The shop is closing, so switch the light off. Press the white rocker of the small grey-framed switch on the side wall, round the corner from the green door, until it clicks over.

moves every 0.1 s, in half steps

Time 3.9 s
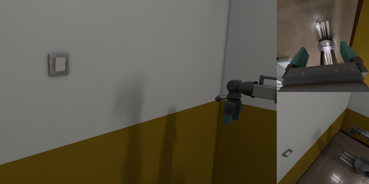C512 R627607580500600500571500570094e644558561

R500500500500500500460
R484500499502502502460
R458500496507504507460
R429498492514506509500
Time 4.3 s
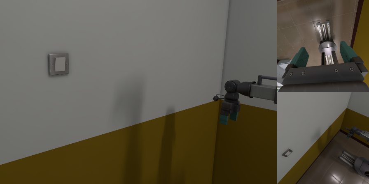C512 R621607580497600504573499568091e641558560

R408496488519508512500
R398494482521508514460
R398492478522508516460
R399490476522508516460
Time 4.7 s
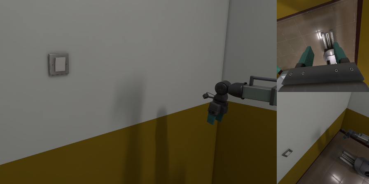C512 R600606576489597519577497563055e627558552

R401488475520508516460
R404486471520508516460
R408484468522508516460
R411482463522508516465
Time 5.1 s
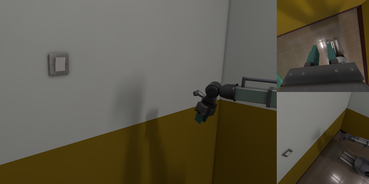C512 R580603570480592535581496558022e613558541

R414480460522508516500
R418478458522510516500
R421478453522510516500
R424476450520508516500
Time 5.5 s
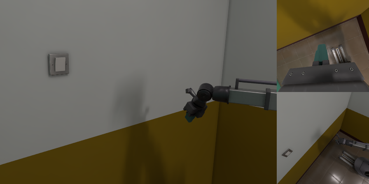C512 R563598560473582550586497551000e601558528

R428474445520508516500
R433472442522508516500
R437470440521508514500
R446474446519506512500
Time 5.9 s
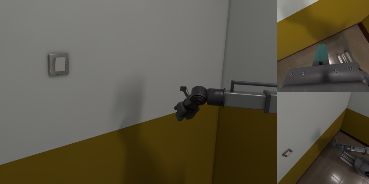C512 R549593548468571563589499546000e590558512

R458478456515506511500
R476486470510504508500
R491494487
hold
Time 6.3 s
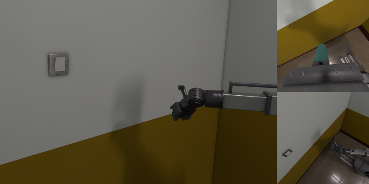C512 R544590543467565568590500544000e585558504

hold
hold
B503500502
B510500509
B521500518
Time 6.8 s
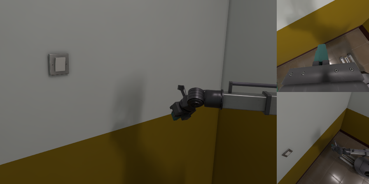C512 R543590542466565568589500545000e584558504

B532500528
B542499536
B550497542
B557495548
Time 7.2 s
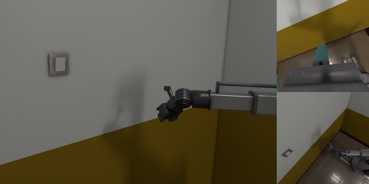C512 R524590535460565564585500553000e569558501

B562493553
R498502500 B564491555
B566488557
B566484558
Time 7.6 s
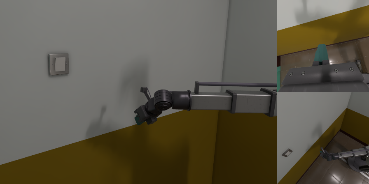C512 R498590522450565557575500566000e547558496

B564481557
B559481553
B553481548
B545480542
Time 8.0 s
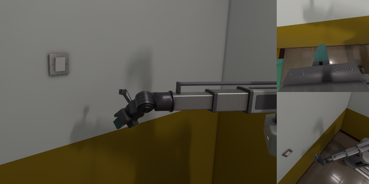C512 R477590509442566548563500578000e530558491

B538482536
B529486528
B519489520
B510494511
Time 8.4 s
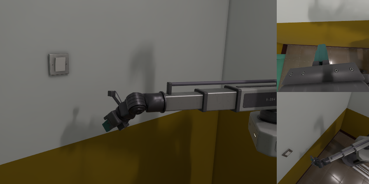C512 R468590502437566542556500583000e523558488

hold
hold
hold
hold
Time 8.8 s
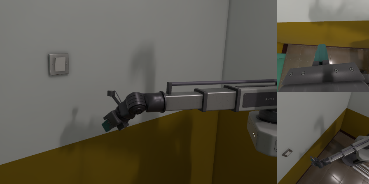C512 R468590501437565542555500583000e523558488

hold
hold
hold
hold
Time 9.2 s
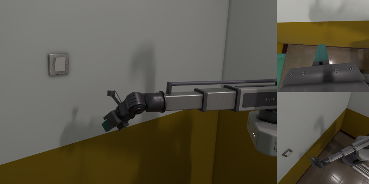C512 R468590501437566542555500583000e523558488

hold
R500498500
R500490500e500490500
R500480500e500480500
R500470500e500468500
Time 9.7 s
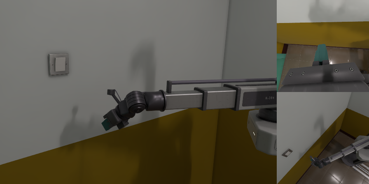C512 R468588501437565542555500583000e523556488

R500462500e500464500
R500452500e503458499
R500442500e505454498
R500442500e505454498
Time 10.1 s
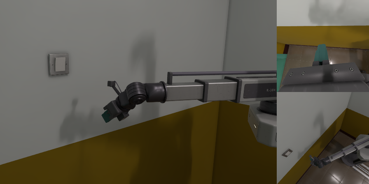C512 R468579501436564542555500583000e523547488

R500446500e502454501
R500448500e500456500
R500448500e500456500
R500448500e500454500
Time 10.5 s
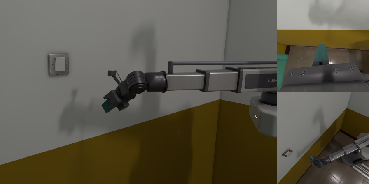C512 R468569501436564543555500583000e523537488

R500450500e500456500
R500446500e502454501
R500446500e502456501
R500446500e500454500
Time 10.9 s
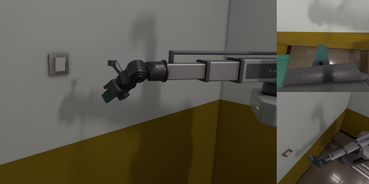C512 R468559501436564543555500583000e523527488

R500448500e500454500
R500448500e500454500
R500446500e500454500
R500446500e500456500
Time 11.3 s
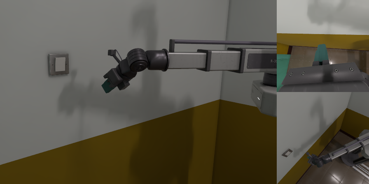C512 R468549501436564543555500583000e523517488

R500450500e500456500
R500448500e500454500
R500448500e500454500
R500452500e499456502
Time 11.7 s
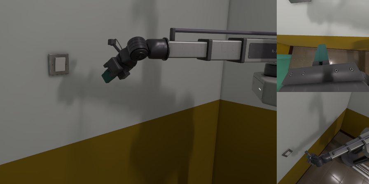C512 R468539501436564543555500583000e523507488

R500458500e497456503
R499468502e497464503
R500482500e497480501
hold
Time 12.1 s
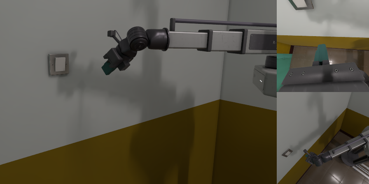C512 R468532501437565542555500583000e523500488

hold
hold
hold
R473496499
R446494497503502503500
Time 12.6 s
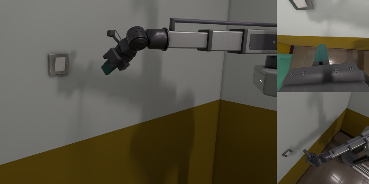C512 R466532501437565542555500583000e521500488

R421492496504502506500
R410492499504502508500
R404488503504502508500
R404488510504502506500
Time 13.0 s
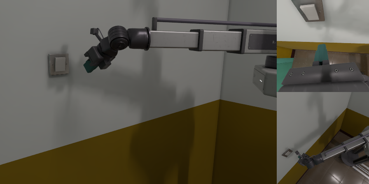C512 R448530501435561545557500582000e504500486

R407490519504500506500
R414490528504500506500
R432490532504502506500
R451492532
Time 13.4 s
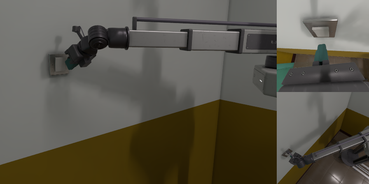C512 R430528506433557548558500582000e487500489

R467496529501500503500
R475498523
R481498519
R484500516
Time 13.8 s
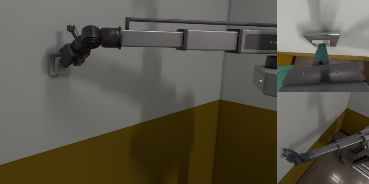C512 R424527511433556548558500582000e482500493

R487500514
R487500514
hold
R488500511
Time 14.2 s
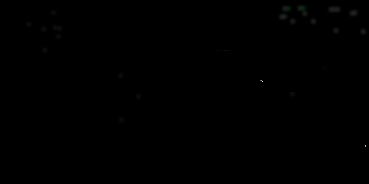C512 R423527512433556548558500582000e481500494

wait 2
R503500499500500500540
R518500485500500500540
R543500468500500500540
R564498454500500500540
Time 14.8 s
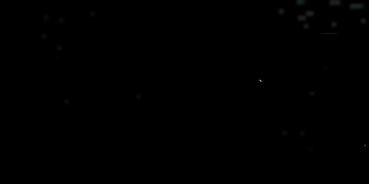C512 R427527509433556548558500581000e485500491

R581498449500500500540
R588500454500500500540
R588500464500500500540
R588500471498500499540
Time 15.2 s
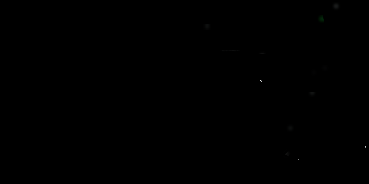C512 R445527499432556548558500582034e502500483

R580502476498500499540
R569502483500500500540
R551502492502500501540
R535502495501500498533
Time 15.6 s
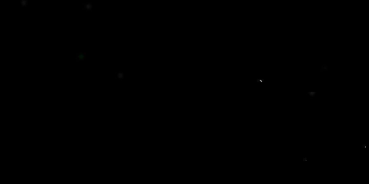C512 R460527495432556548558500582070e517500481

R518500498
hold
hold
hold
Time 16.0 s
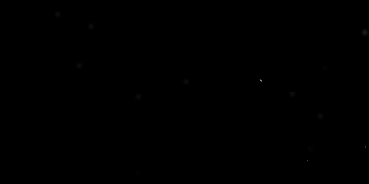C512 R462527495433557548558500582094e519500481

hold
hold
hold
hold
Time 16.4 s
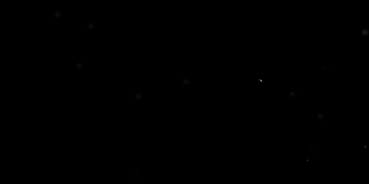C512 R462527495433557548558500582094e519500481

hold
hold
